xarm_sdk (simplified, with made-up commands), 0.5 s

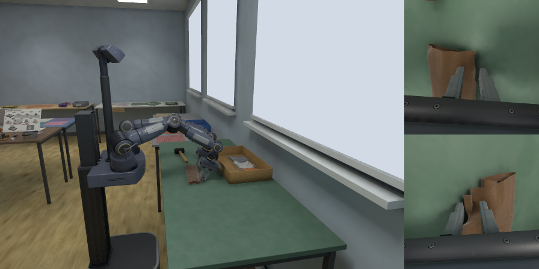R 546 -154 27, -41 2 -91, -91 5 41, 24. L 559 69 27, -41 2 -91, 91 -4 -41, 24. Base. Camera 260 -1587 688, 19 95 -25, 98 -19 0
right.set_servo_cartesian([545.8, -154.4, 27.4, 155.5, -0.1, -93.0])
right.set_gripper_position(188)
left.set_servo_cartesian([558.6, 69.3, 26.6, -156.0, -0.2, 87.2])
left.set_gripper_position(183)
base.move(0.0, 0.0, 0.0)

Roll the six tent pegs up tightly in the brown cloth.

right.set_servo_cartesian([547.4, -153.9, 28.1, 155.5, -0.1, -93.0])
left.set_servo_cartesian([560.4, 68.4, 27.2, -156.0, -0.2, 87.1])
